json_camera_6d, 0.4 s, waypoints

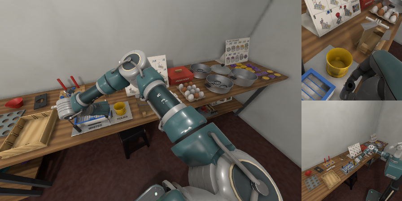R -285 66 618, -19 45 87, 83 -41 39, 6, tips 15 31 124, 16 59 126, 7 45 63, -10 43 56, -22 42 51. Base. Head -35 45. Camera 625, 0 -70 -71
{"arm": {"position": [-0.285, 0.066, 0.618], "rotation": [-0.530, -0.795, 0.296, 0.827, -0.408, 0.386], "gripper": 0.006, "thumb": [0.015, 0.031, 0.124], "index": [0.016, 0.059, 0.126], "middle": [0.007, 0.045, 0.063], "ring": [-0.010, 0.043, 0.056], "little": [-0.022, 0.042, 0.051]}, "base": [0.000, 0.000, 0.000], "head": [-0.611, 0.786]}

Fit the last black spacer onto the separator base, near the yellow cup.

{"arm": {"position": [-0.285, 0.097, 0.649], "rotation": [-0.527, -0.798, 0.294, 0.827, -0.402, 0.392], "gripper": 0.000, "thumb": [0.017, 0.048, 0.119], "index": [0.019, 0.040, 0.119], "middle": [0.006, 0.045, 0.063], "ring": [-0.011, 0.043, 0.056], "little": [-0.021, 0.042, 0.051]}, "base": [0.000, 0.000, 0.000], "head": [-0.610, 0.786]}
